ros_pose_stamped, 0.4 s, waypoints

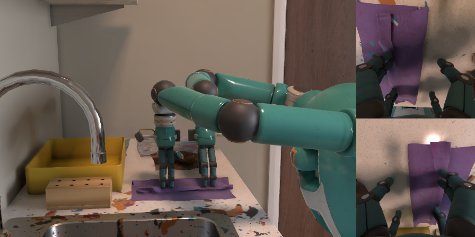R 434 -18 24, 0 1 -100, 0 100 1, 94, tips 0 -56 145, 12 55 147, -12 56 147. L 547 -19 25, 1 0 -100, 0 -100 0, 94, tips 0 55 146, 12 -56 146, -12 -56 146. Base. Camera 637 1159 412, -11 -98 -18, -99 11 -1
right_pose: {position: {x: 0.4345, y: -0.0183, z: 0.0244}, orientation: {x: 0.002, y: -1.000, z: -0.004, w: 0.002}}
right_gripper: {position: 0.0940}
right_thumb: {thumb_x: 0.0000, thumb_y: -0.0556, thumb_z: 0.1453}
right_index: {index_x: 0.0115, index_y: 0.0552, index_z: 0.1467}
right_middle: {middle_x: -0.0115, middle_y: 0.0558, middle_z: 0.1466}
left_pose: {position: {x: 0.5472, y: -0.0190, z: 0.0252}, orientation: {x: -1.000, y: 0.001, z: -0.005, w: 0.001}}
left_gripper: {position: 0.0943}
left_thumb: {thumb_x: 0.0000, thumb_y: 0.0553, thumb_z: 0.1461}
left_index: {index_x: 0.0115, index_y: -0.0557, index_z: 0.1465}
left_middle: {middle_x: -0.0115, middle_y: -0.0565, middle_z: 0.1465}
base: {forward: 0.0000, left: 0.0000, turn_left: 0.000}

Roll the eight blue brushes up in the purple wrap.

right_pose: {position: {x: 0.4346, y: -0.0181, z: 0.0209}, orientation: {x: 0.003, y: -1.000, z: -0.002, w: 0.004}}
right_gripper: {position: 0.0933}
right_thumb: {thumb_x: 0.0000, thumb_y: -0.0558, thumb_z: 0.1453}
right_index: {index_x: 0.0115, index_y: 0.0551, index_z: 0.1468}
right_middle: {middle_x: -0.0115, middle_y: 0.0546, middle_z: 0.1467}
left_pose: {position: {x: 0.5474, y: -0.0189, z: 0.0203}, orientation: {x: -1.000, y: 0.001, z: -0.003, w: -0.002}}
left_gripper: {position: 0.0940}
left_thumb: {thumb_x: 0.0000, thumb_y: 0.0563, thumb_z: 0.1451}
left_index: {index_x: 0.0115, index_y: -0.0548, index_z: 0.1467}
left_middle: {middle_x: -0.0115, middle_y: -0.0541, middle_z: 0.1461}
base: {forward: -0.0001, left: 0.0002, turn_left: 0.000}
